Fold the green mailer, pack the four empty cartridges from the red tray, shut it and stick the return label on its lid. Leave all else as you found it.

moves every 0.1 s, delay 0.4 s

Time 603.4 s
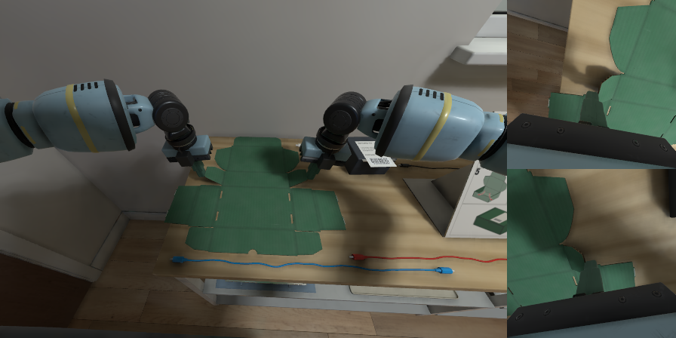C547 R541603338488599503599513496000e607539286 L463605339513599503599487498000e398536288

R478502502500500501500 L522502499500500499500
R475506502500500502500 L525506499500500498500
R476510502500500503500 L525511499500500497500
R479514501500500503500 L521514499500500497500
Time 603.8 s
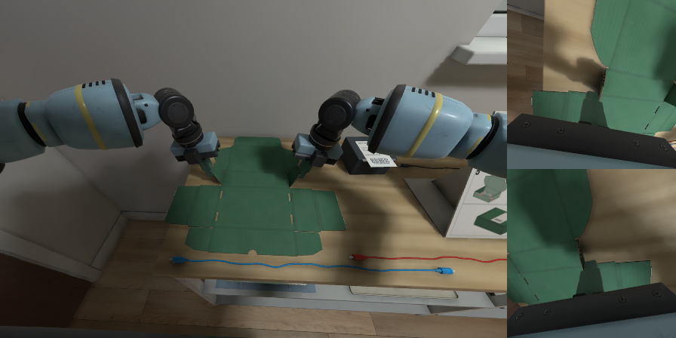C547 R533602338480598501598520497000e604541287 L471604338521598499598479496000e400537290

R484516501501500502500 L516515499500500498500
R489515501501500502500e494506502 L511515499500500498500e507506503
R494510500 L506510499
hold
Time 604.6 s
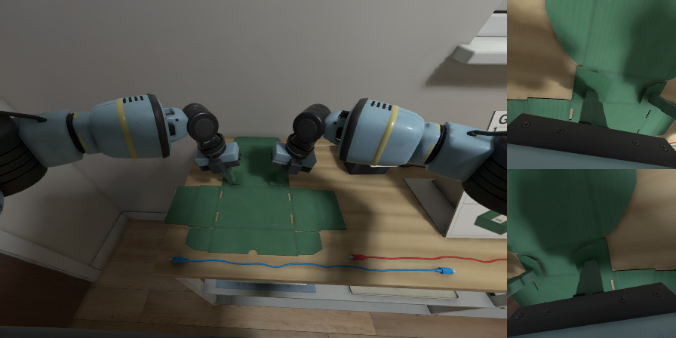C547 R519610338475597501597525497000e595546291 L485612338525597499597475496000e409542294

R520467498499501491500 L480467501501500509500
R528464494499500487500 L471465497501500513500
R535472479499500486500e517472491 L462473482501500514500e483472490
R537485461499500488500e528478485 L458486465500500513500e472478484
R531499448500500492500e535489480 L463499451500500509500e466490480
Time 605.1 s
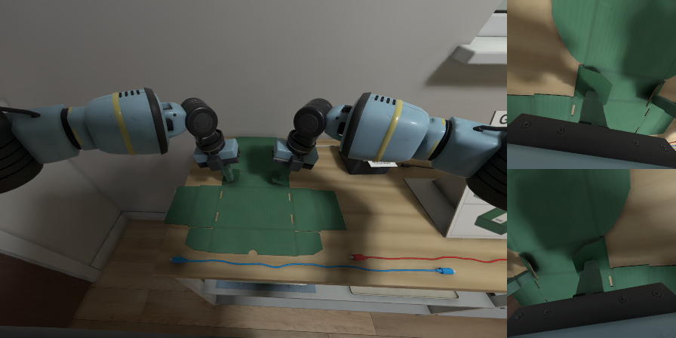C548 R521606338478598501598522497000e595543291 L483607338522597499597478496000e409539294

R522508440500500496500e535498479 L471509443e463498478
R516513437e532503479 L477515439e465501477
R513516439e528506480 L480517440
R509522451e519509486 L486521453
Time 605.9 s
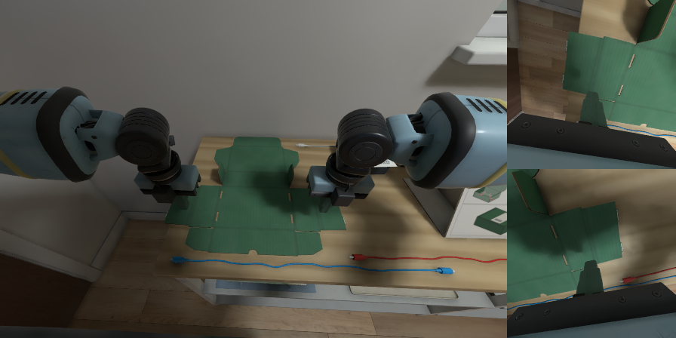C548 R544599304500600501600500496000e617533279 L458601305500600501600500496000e387529279

hold
R501508501500497500500 L500508501499502500500
R501515502500494500500 L500515501500505500500
R501515502500493500500 L500516500500506500500
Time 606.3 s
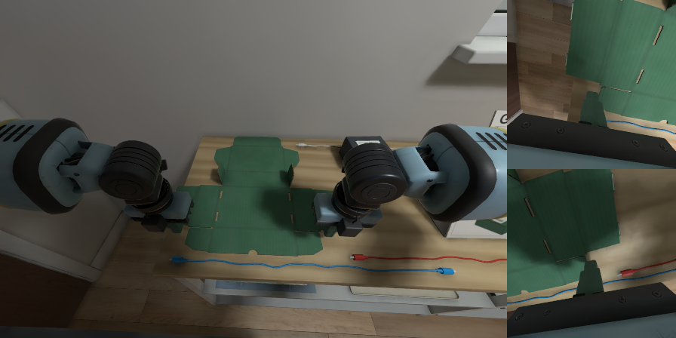C548 R545606295500600500600500496000e620536277 L456608297500600501600500496000e383532277

R500511501500495500500 L501511500500505500500
R498506500 L502506500
R496503500500499500500 L504503500
R495501501 L506503500
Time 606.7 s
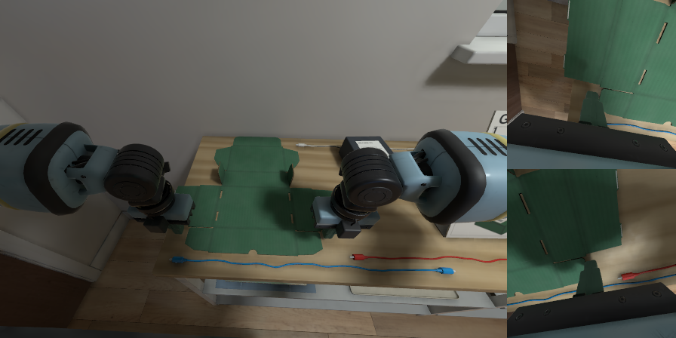C547 R546609295500600500600500501000e619538277 L456611297500600500600500493000e384534278

R495500501 L507503500
L505502500
R497500501
hold
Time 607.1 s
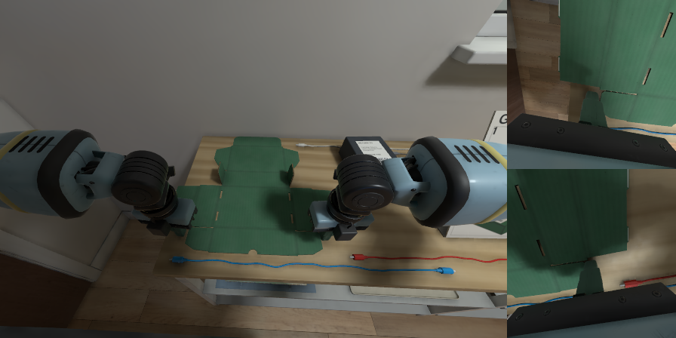C547 R545612296500600500600500506000e618540278 L457613297500600500599500488000e385535279

hold
R498498500504500501500 L503500500504501499500
R498496500509500500500 L503498500509501499500
R497495500513499500500 L503497501513500498500
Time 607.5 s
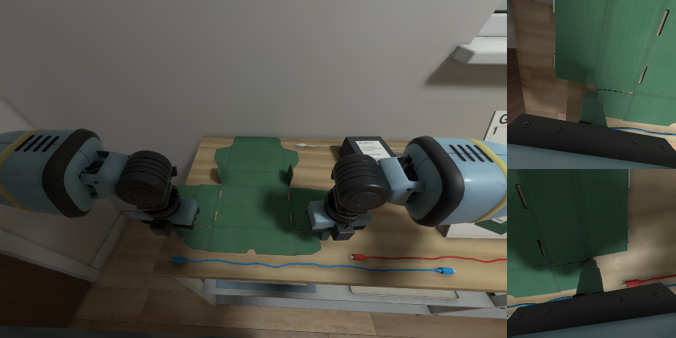C547 R544612296501600500600499505000e618539279 L457613297499600500599501488000e386535280

R497495501516501501500 L503495500515499497500e497496496
R496493500511507502500 L505493499511493496500e499496498
R495491499504513504500e500496500 L506491499504487495500e498499498
R493490500498510506500e502496498 L506490500497490494500
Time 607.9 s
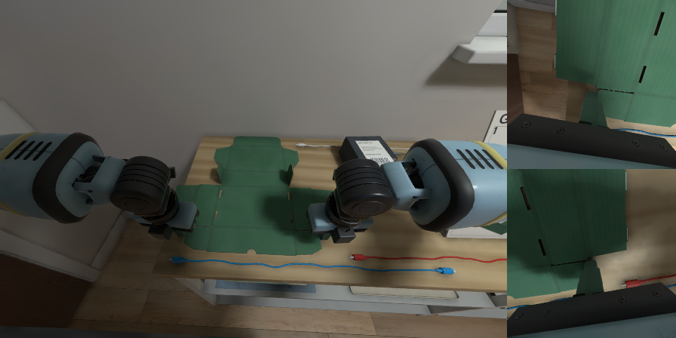C548 R544611296502600508600498505000e618539278 L457613297499600508599502488000e385535279

R492490500493503507500e505494496 L507490500493497494500
R491491500490498508500e507499495 L509491500490502493500
R489491501490496510500e506499495 L511490499489504492500
R487492501491495511500e504502496 L514491500490505491500
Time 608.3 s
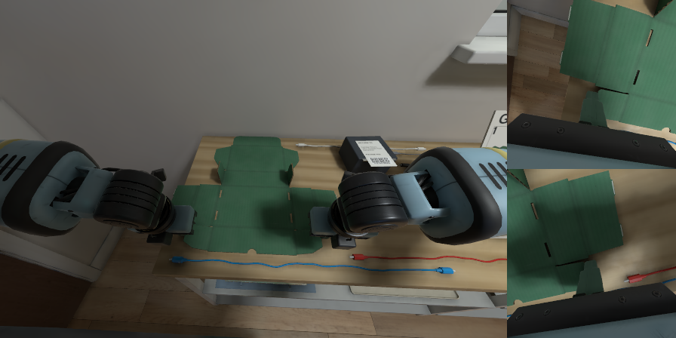C548 R544609296502598520600500493000e618539278 L458610297500598519600500501000e384535278

R485493501493496510500e501503499 L516493500492504490500
R483497501496498509500 L518496500496502491500
R483499501499500507500 L517499500499500493500
R482498501501500504500 L518498499
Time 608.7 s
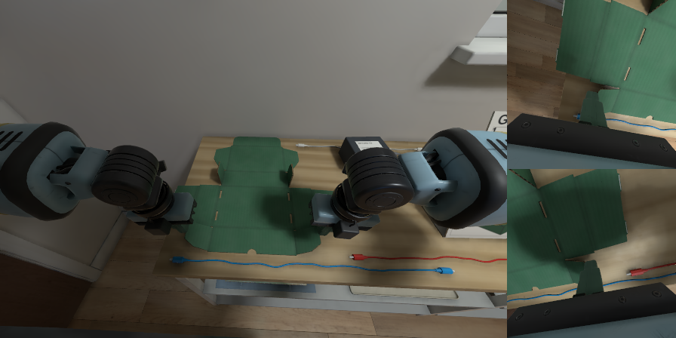C547 R541604296489599504599511496000e621537276 L461605297511599503599489498000e382533276

R480499501 L519499498500500498500
R478503502500500501500 L522503499500500498500
R476506502500500502500 L525506500500500498500
R476510501500500503500 L524510499500500498500e518503514
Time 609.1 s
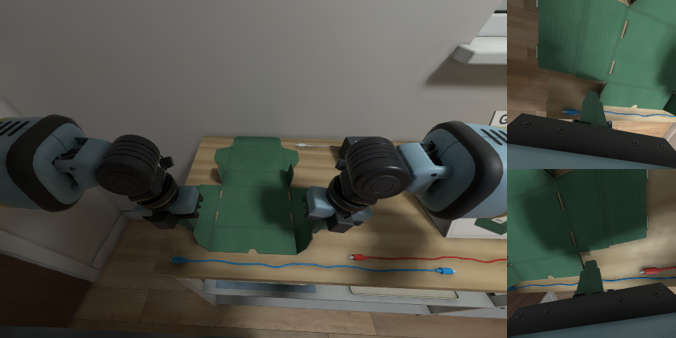C548 R534602296480598501598520497000e620538276 L467604296520598500598480497000e383534277

R479514501500500503500 L521513499500500497500
R484516501500500503500 L516515499500500497500
R489515500e494508504 L511515500500500498500
R495509500e497504502 L506510500
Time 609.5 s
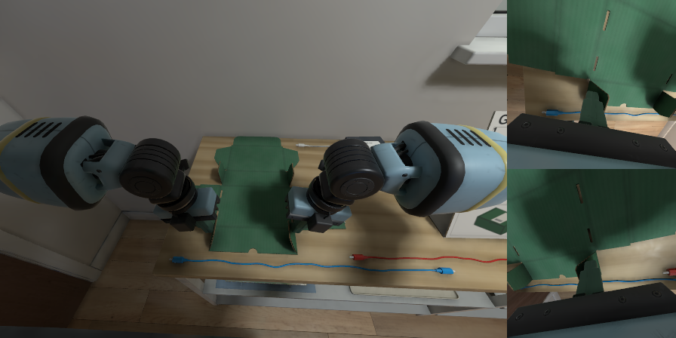C548 R525604296478598501597522497000e614540281 L477606296522597499597478497000e389535282

R498503500501500501500e498499501 L502503500500500499500
Re500499500
hold
R500499500 L500500500
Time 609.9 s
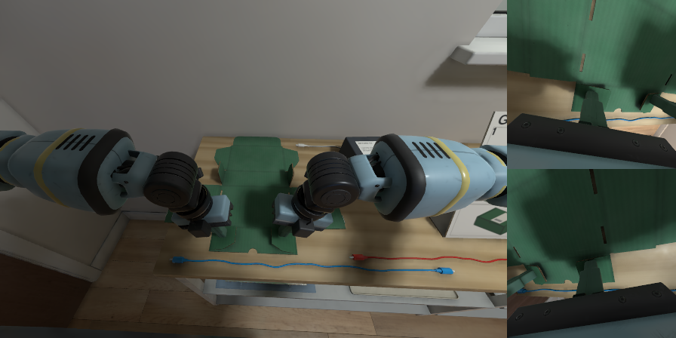C548 R519610296475597500597525497000e608544285 L483612296525597499597475497000e395539286

R504490500499500498500 L496491500500500502500
R509479500499500494500 L491480500500500505500
R518469500500500491500 L482470501500500509500
R527466500500500489500 L472466503500500512500
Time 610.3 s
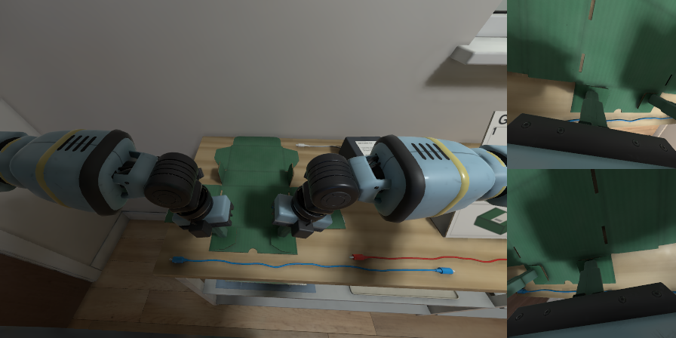C547 R518610296474597501597526497000e608544285 L483612296526597499597474497000e395539286

R540475507499500488500 L461474511501500513500e487477488
R550487516499500488500 L452487520501500512500e481484484
R555497523499500490500 L447497528500500510500
R557503525499500491500e522498482 L447503532500500509500
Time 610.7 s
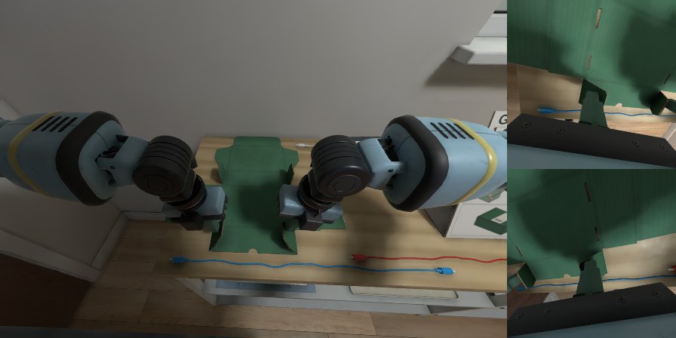C548 R526598297486599501599514497000e610535284 L476600297514599500599486497000e393531285

R556508526499500491500e518499484 L448508533500500509500
R551514525499500491500 L452513532500500509500
R536523521500500492500 L466522526501500507500
R520528516500500495500 L482528518501500505500
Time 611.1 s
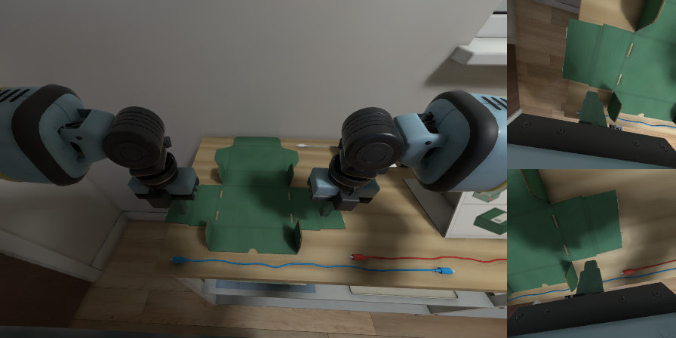C548 R548596306501600500600499497000e619532276 L454598307499600500600501497000e385528277

R507520508500500497500 L494520509
R502507503 L499507503
hold
L500500500500500501500
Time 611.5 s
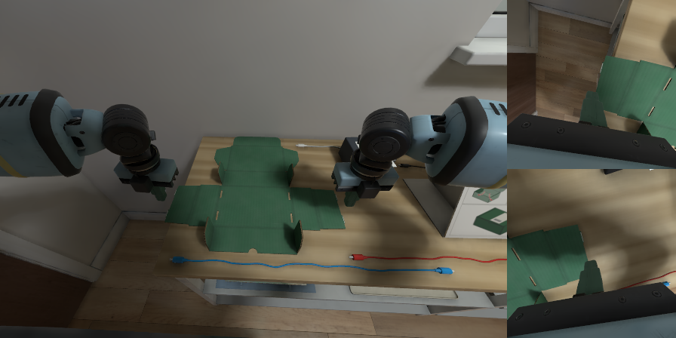C547 R563603315511599500599489497000e622534274 L440605317490599500599510497000e382531276

hold
hold
R500507502500497500500 L500507501500503500500
R501514503499494500500 L500514503500506500500e503503503
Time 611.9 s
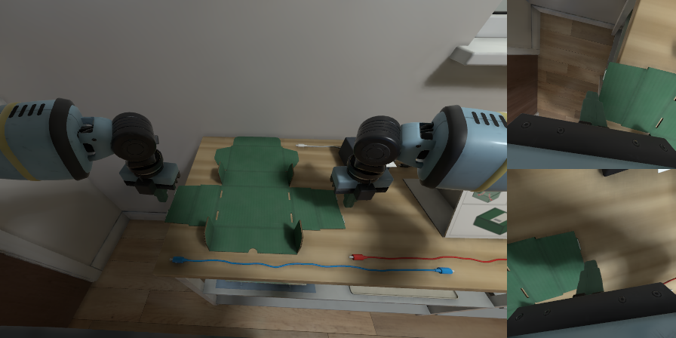C547 R564607316512599500599488497000e622536275 L439608318488599500599512497000e383533277

R501515503499494501500 L499515503499506499500
R500511501500495502500 L500510502499504497500
R498506500500497504500 L501506500500502495500
R497503500500499506500 L503503500500501494500
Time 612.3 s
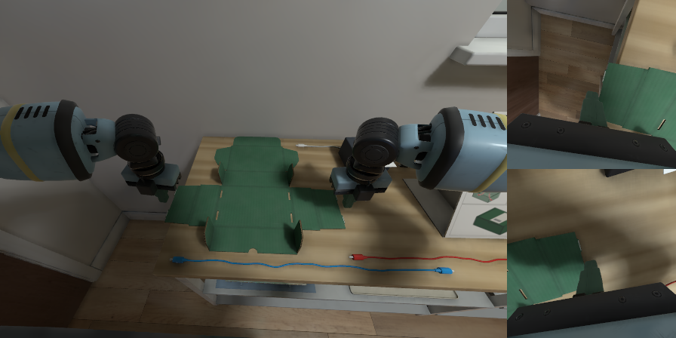C547 R564609317512599500599488501000e621538276 L439611319488599500599512492000e384534278

R495502501501500507500 L505501500500500494500
R495501500501500507500 L506500500500500494500
R495501500500500505500 L504500499500500496500
R496500500
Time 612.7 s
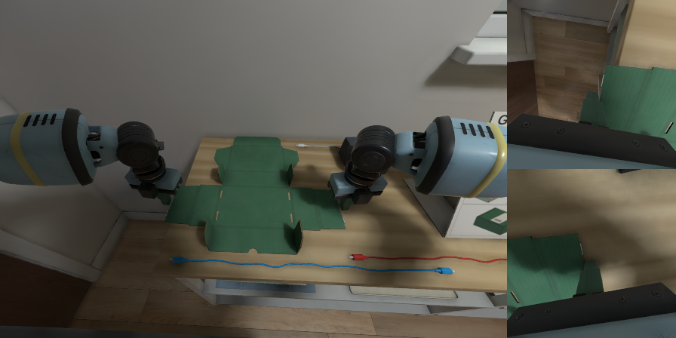C547 R564612317507600500600493506000e622540274 L439614319494600500599506488000e383536277

hold
hold
R497498500504500500500 L502498500504501499500
R497497500508500500500e505495495 L502496500508501498500
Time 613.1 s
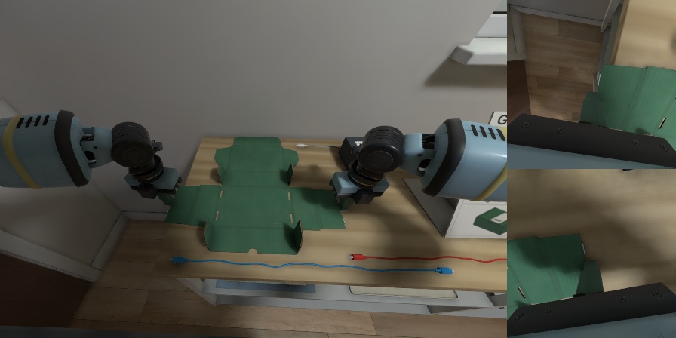C547 R563613317501600500600499505000e624541273 L440614319499600500599501489000e381537275

R497495500513500500500 L502495499513500498500
R497494500516501500500 L503495499516499498500
R496493499512507502500 L504494499511493498500
R495493499504512504500 L505492499503487497500e499495499
R495492501497510503500 L506491500497490497500
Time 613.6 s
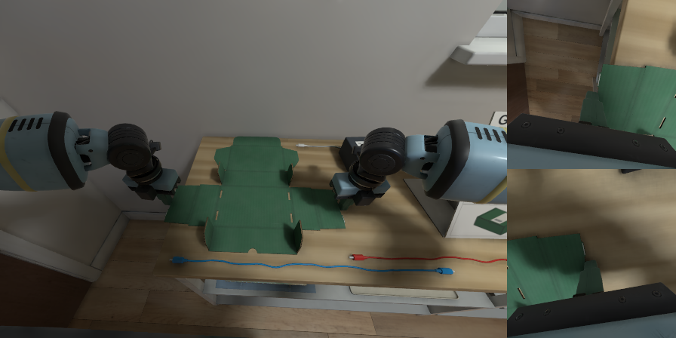C548 R563612317501600506600498505000e625540272 L440614319500600506599501488000e380536274

R493490501493504502500e492492508 L507490500493497498500
R490488501490499502500 L509489500490502499500
R489489500489496501500 L511490499489504500500
R488492500490496501500 L512492499490504500500
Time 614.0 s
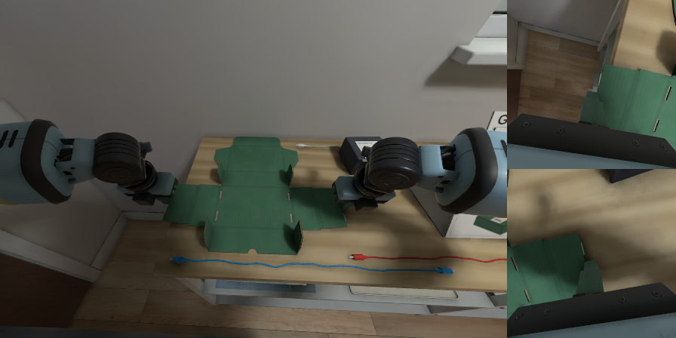C547 R563609317501598520600500495000e628539269 L440611319500598520600501499000e377536271

R485492501492497502500 L514492499492503500500
R482494501 L517495499
R480498501 L519499499498500499500
R479503501 L521503499
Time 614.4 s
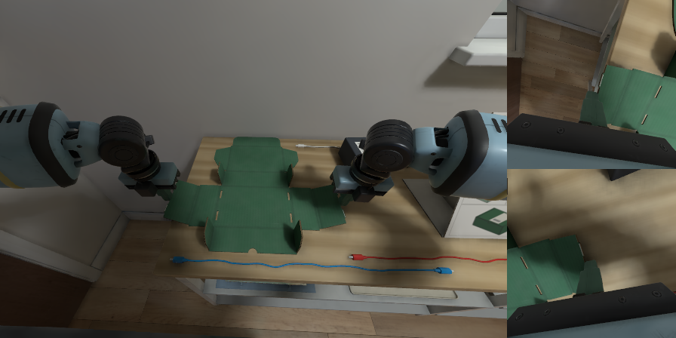C547 R560605317502600506600499495000e623537274 L443607319499600506600501499000e381533275

R479503502 L521503499
R477496502 L523497499
R476493501e482494513 L524494498
R477499501500500500500 L523499498
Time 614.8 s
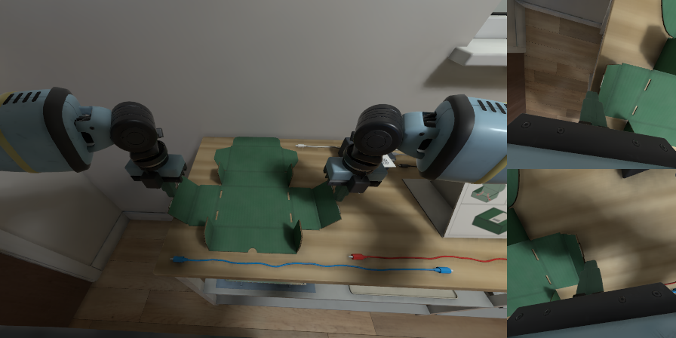C547 R554602317500600500600500497000e619536278 L449604319499600500600501497000e386532280

R479507502 L521507499e517499511
R483512502 L518512500e514501509
R487514501 L514514500
R490514501 L509514500
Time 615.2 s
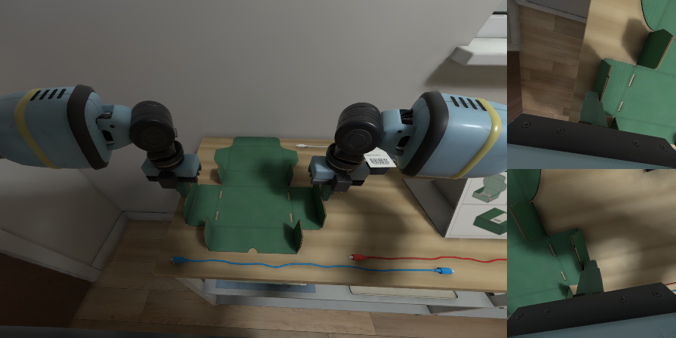C547 R546601317500600500600500497000e613535281 L457602319500600500600500497000e391531283

R494511500 L505510500
R504495500 L496495500
R515479499 L485479500
R529475498 L471475501
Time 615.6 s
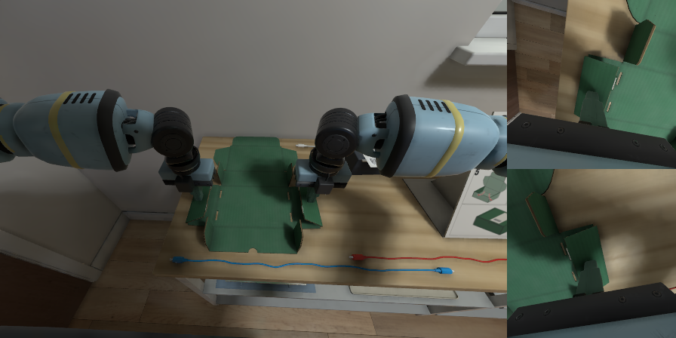C547 R538605318500600500600500497000e607536285 L465607318500600500600500497000e397532287

R538483497 L462483502
R536499498e525498481 L464499502e474500482
R528515499 L473515501e483504488
R514527499 L487527501
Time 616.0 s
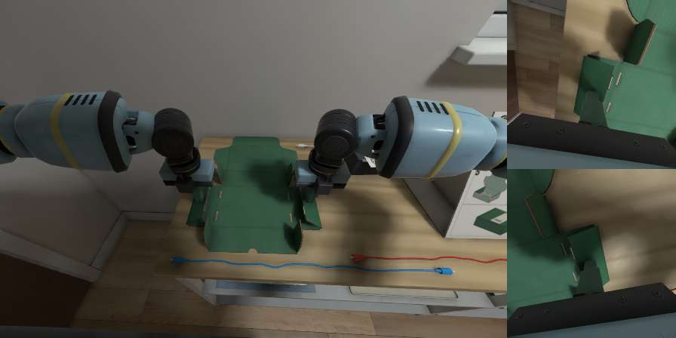C548 R540603318500600500600500497000e609536284 L463605318500600500600500497000e395532286

R501531500500499500500 L499530501500501500500
R492525501500495500500 L508525501500505500500
R488516502500492500500 L512516500500509500500
R487508501500494500500 L513508500
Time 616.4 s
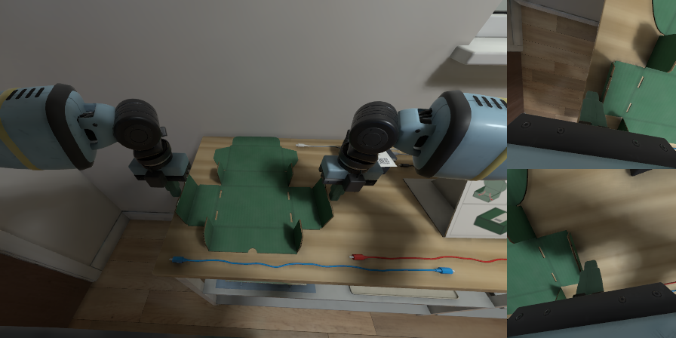C547 R555603317500600501600500497000e620536276 L448605319500600500600500497000e385532278

R489503500 L511504500
R490501501500499500500 L509502500
R493501501 L508502499
R495500501
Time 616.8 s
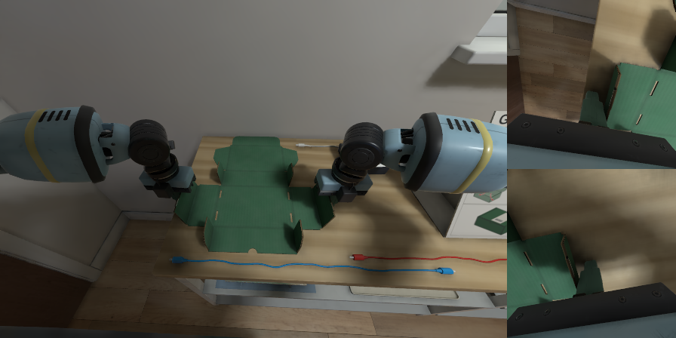C548 R551612317500600500600500504000e617540279 L452614319500600500599500489000e388536282

L503501500500501500500
hold
hold
R498500500 L502501500
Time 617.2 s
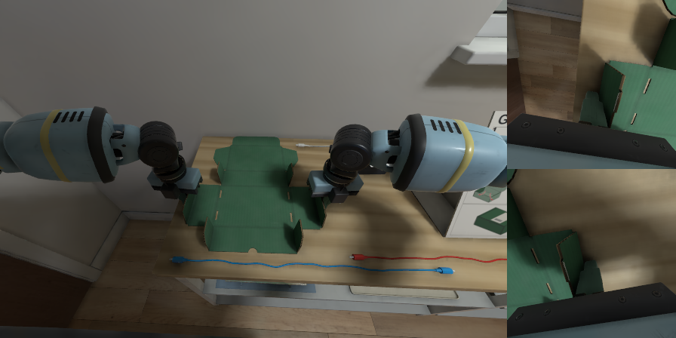C547 R548612318500600500600500506000e614541281 L455614319500600500599500489000e390536283

R497500500 L503501500
hold
hold
hold
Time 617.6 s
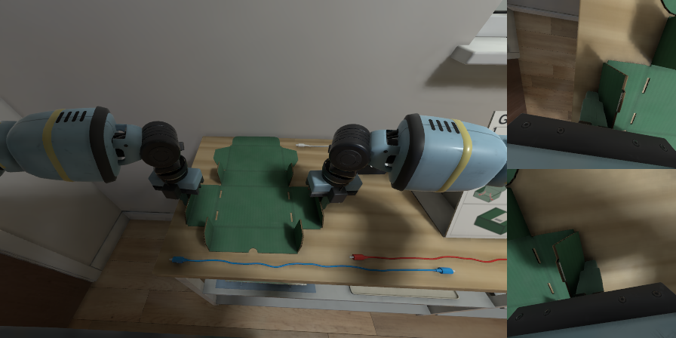C547 R548612318500600500600500505000e614541281 L455614319499600500599501488000e390536283

R498498500504500500500 L503499500504500499500
R498496501508500500500e504493497 L503497500509500498500
R498494501513500500500 L503495500514500498500e491494493
R497493500516501500500 L503494500516499498500
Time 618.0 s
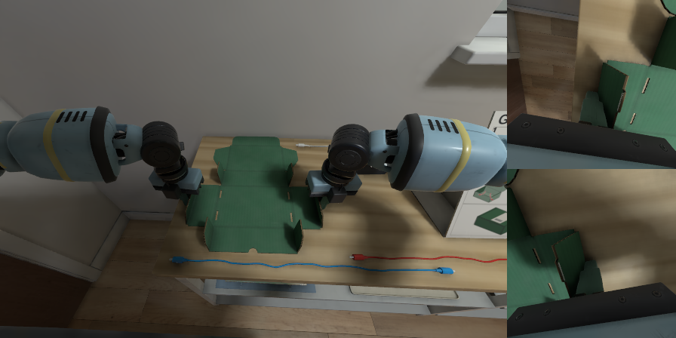C547 R548612318501600500600499505000e614541281 L455614319499600500599501488000e391536283

R496492500512507502500 L504492499511493497500
R495490499504512504500 L504490499503487496500
R494489500497509506500 L506488499496490495500
R493488500493504507500 L508488499492497493500
